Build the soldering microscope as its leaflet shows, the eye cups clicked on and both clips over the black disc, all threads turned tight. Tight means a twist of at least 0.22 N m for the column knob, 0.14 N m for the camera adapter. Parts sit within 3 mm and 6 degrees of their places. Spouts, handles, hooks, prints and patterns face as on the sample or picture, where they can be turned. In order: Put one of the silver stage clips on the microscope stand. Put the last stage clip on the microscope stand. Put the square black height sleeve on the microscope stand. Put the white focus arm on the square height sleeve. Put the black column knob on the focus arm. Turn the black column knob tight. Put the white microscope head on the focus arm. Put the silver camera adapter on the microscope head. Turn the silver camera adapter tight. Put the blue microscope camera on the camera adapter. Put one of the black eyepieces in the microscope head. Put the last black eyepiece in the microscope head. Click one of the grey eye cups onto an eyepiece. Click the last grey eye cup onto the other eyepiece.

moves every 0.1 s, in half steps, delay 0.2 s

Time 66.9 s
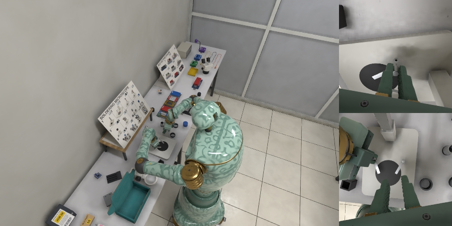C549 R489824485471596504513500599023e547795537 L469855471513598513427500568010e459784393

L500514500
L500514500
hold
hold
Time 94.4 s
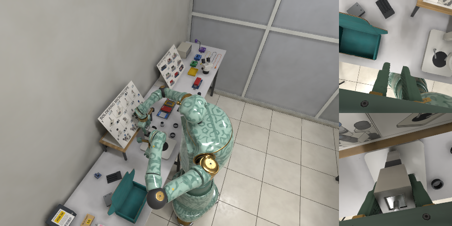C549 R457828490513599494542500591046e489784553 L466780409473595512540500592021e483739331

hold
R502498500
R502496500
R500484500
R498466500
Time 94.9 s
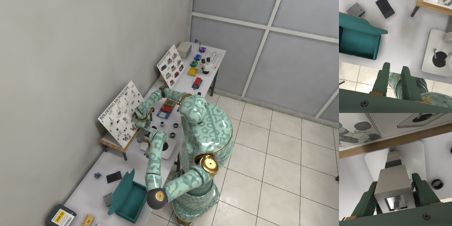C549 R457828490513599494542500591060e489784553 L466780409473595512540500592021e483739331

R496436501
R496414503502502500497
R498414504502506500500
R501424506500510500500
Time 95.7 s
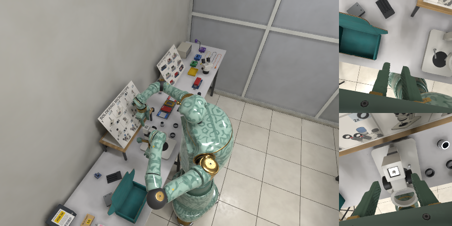C549 R456804492511599494547500588057e486768556 L466780409473595512540500592021e483739331

R544500600500518502500
R547500609502518502500
R549500611504520500500
R547500611502520500500
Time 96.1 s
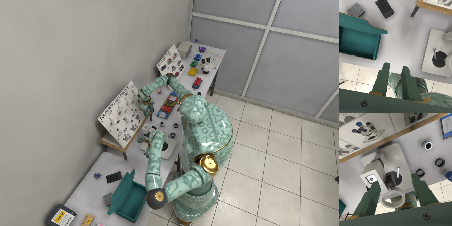C549 R463801509509599493558501581057e504762567 L466780409473595512540500592021e483739331

R547500613502520502500
R545504610504520502500
R532514603504520502500
R513530594502520502500e547492492
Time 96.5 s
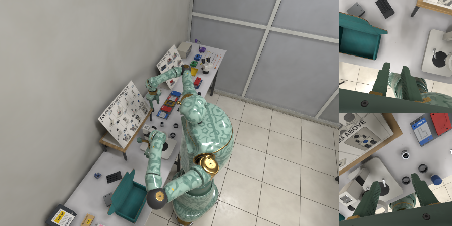C549 R473802534506600493570500572057e533746572 L466780409473595512540500592021e483739331

R488550581502520500500e508512501
R467564571504520500500e477522507
R452578563504520502500e454530510
R442588559504522502500
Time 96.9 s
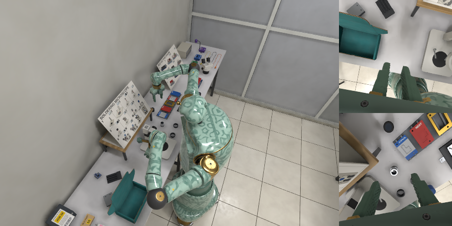C549 R476808555504600494580501560057e545743571 L466780409473595512540500592021e483739331

R439590557504522502500
R437590555506520503500
R437590555506520503500
R439588553504520502500
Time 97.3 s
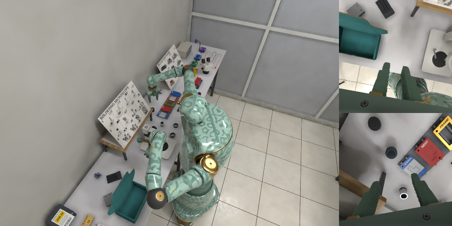C549 R465827569502600495589500546057e533750572 L466780409473595512540500592021e483739331

R441588551504518502500
R444580547504518502500
R453566539504516500500
R465550526504510500500
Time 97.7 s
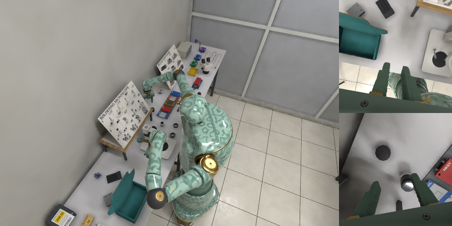C549 R452846581501600498595500533057e517760571 L466780409473595512540500592021e483739331

R478528511502506502500
hold
hold
hold
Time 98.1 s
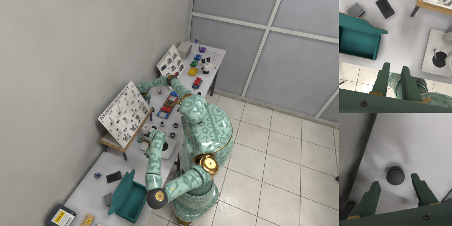C549 R445857588500600499597500524057e506769567 L466780409473595512540500592021e483739331

hold
R500500498
R500500498
R498500498
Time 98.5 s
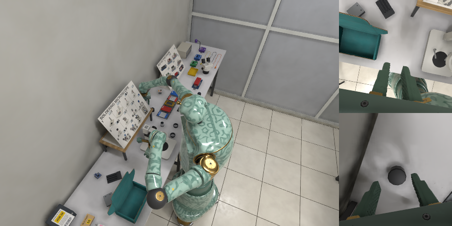C549 R445857588500600499597500524057e505769566 L466780409473595512540500592021e483739331

hold
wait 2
R502500498500496500500
R502502500500490500500
R504504502502486500500
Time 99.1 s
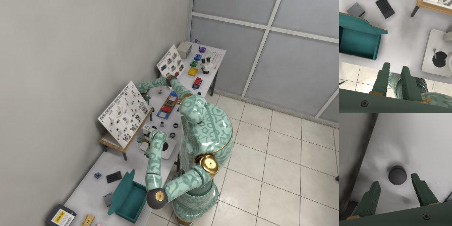C549 R444857588500600499597500524057e505769566 L466780409473595512540500592021e483739331

R506508501502484500500
R504518500500486500500
R502528500500492500500
R502530500
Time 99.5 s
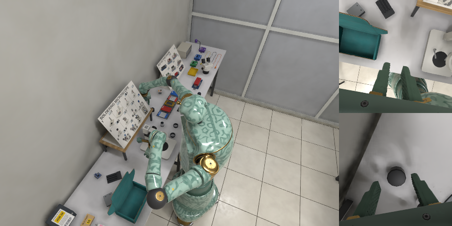C549 R445859588500600500594500533057e506770566 L466780409473595512540500592021e483739331

R500524500
R500514500
hold
hold
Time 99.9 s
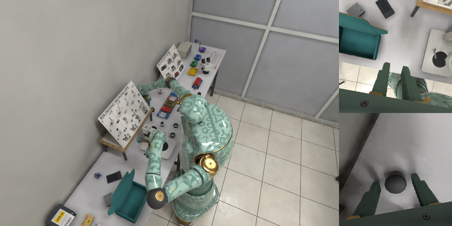C549 R445865588500600500593500537057e503773565 L466780409473595512540500592021e483739331

R500498500500498500460
R500498500500498500460
R500500498500500500460
R502500498500502500490
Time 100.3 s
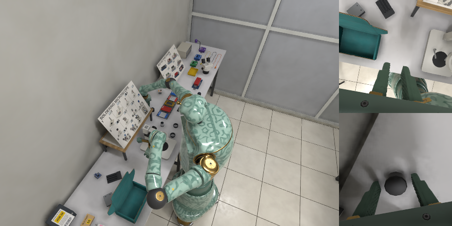C549 R445865588500600500593500537055e503773565 L466780409473595512540500592021e483739331

R502500500500500500490
R500500500500500500490
R500500500
hold
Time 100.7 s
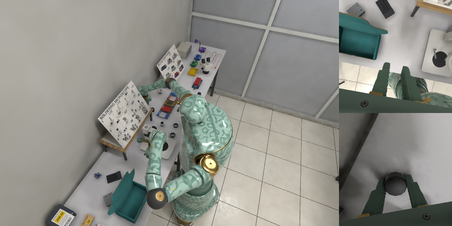C549 R445865588500600500593500537037e503773565 L466780409473595512540500592021e483739331

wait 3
R500482500
R502464500500498500500
R504448499500494500500
R507438495500488500500
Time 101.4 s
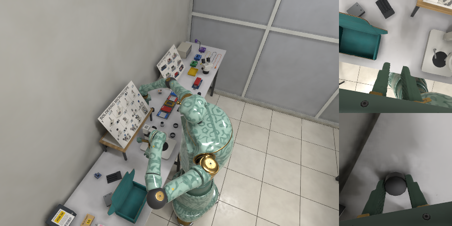C549 R445863588500600500593500537037e504773565 L466780409473595512540500592021e483739331

R513432490500476500500
R520426486500464500500
R526408483500454500500
R531394480498446500500
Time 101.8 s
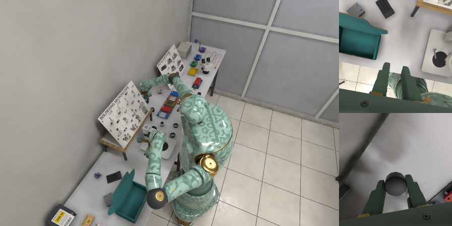C549 R447849586500600501587500550037e510765569 L466780409473595512540500592021e483739331

R531388478498440498500
R531386476500438498500e555470509
R533386476500440498500
R531388476498440498500
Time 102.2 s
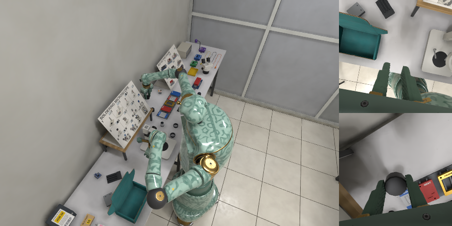C549 R453826582500600501559499581037e522755572 L466780409473595512540500592021e483739331

R528400469498438498500
R524414457498438498500
R516438435498438498500
R510466419500438498500
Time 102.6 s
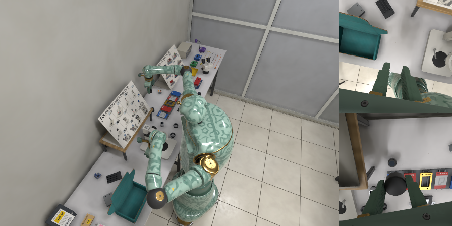C549 R460803576499600501517499599037e532751572 L466780409473595512540500592021e483739331

R502492402500440500500
R496510385498438500500
R493516378498438498500
R493518378498440498500
